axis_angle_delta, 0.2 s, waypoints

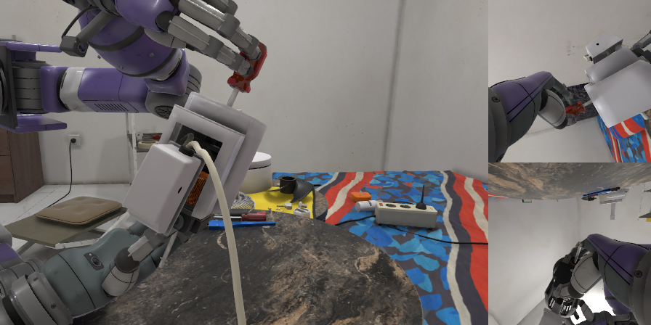R 701 108 239, 55 46 69, -41 88 -26, 75, tips 23 5 124, 21 95 126, 4 95 125, -13 93 121. L 728 163 396, 55 68 -48, -80 60 -5, 18, tips 12 -30 124, 23 -63 125, 6 -64 125, -10 -43 55. Camera 960 -124 375, -60 77 -23, 79 62 2

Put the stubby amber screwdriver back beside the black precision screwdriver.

right position: 0.0 0.1 0.3; rotation: 0.89 -0.42 -0.16 0.2; gripper: 6.1; thumb: -0.4 5.8 -1.8; index: -0.1 -3.8 -0.3; middle: 0.0 -2.0 -0.2; ring: 0.1 -0.9 0.0
left position: -0.1 0.1 -0.1; rotation: -0.29 -0.32 -0.90 6.6; gripper: 0.3; thumb: 0.5 -2.4 -0.9; index: -0.2 1.3 -0.5; middle: 0.0 1.1 -0.5; ring: 0.0 0.0 0.0
